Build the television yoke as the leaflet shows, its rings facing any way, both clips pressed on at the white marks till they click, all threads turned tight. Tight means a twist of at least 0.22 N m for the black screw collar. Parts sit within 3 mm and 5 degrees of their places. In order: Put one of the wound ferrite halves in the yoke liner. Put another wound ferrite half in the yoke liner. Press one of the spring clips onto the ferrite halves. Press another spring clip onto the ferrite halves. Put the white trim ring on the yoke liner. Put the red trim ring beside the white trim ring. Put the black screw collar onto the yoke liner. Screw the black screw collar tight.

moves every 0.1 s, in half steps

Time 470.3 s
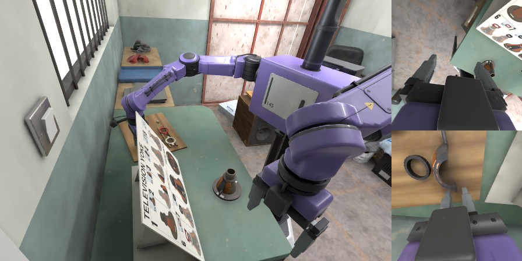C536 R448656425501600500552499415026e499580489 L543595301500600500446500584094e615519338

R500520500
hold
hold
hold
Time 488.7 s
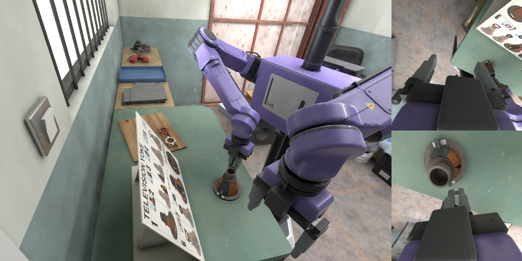C536 R548647390500600501424499565013e511548451 L543595301500600500446500584094e615519338

R514528483498498500500e505520474
Re501512488
hold
hold
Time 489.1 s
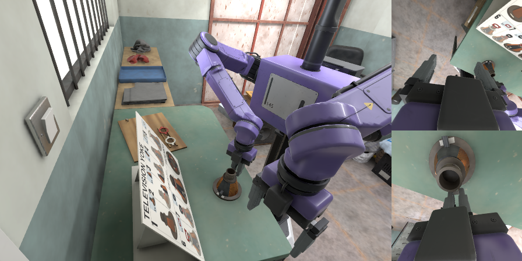C536 R550650388500600500423500564013e512551448 L543595301500600500446500584094e615519338

hold
hold
hold
R500510500
R502520500500498500500
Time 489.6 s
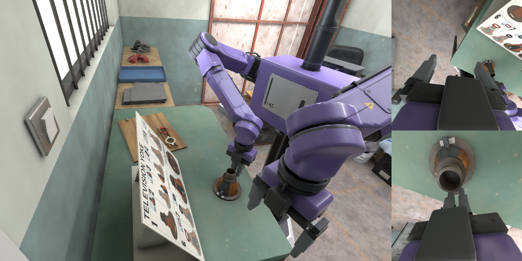C536 R550651388500600500423500564013e512551448 L543595301500600500446500584094e615519338

R502526500
R502528500
R502526500
R500524500
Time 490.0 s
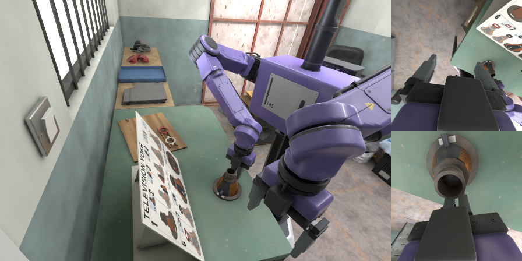C536 R550655388500600500423500563013e512553446 L543595301500600500446500584094e615519338

R500522500
R500520500
R500518500
R500522500
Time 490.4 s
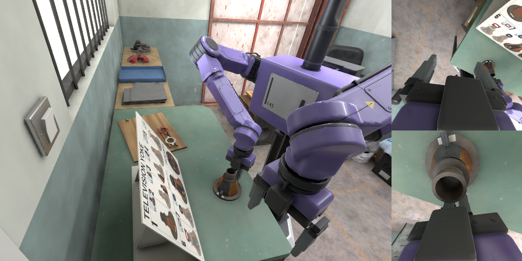C536 R550657388499600500423500563013e512554445 L543594301500600500446500584094e615519338

R500522500
hold
R500514498
R500508498e494512503
